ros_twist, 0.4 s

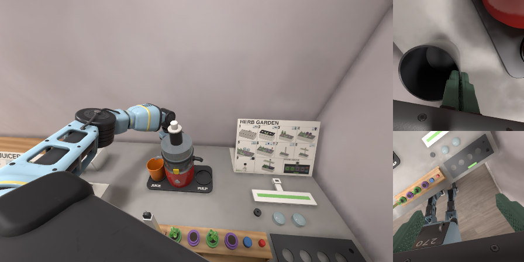R 348 -256 1345, 0 0 -100, 0 -100 0, 110. L 598 393 870, 4 -3 -100, -90 42 -5, 3. Base. Head 23 38. Camera 131 35 1425, 72 31 -61, 40 -92 0

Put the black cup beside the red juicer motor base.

right_twist: {linear: {x: 0.000, y: 0.000, z: 0.000}, angular: {x: 0.00, y: 0.00, z: 0.00}}
right_gripper: {position: 0.110}
left_twist: {linear: {x: 0.000, y: -0.006, z: 0.117}, angular: {x: 0.00, y: 0.00, z: 0.17}}
left_gripper: {position: 0.000}
cmd_vel: {linear: {x: 0.000, y: 0.000}, angular: {z: 0.000}}
head: {pan: 0.00, tilt: 0.00}
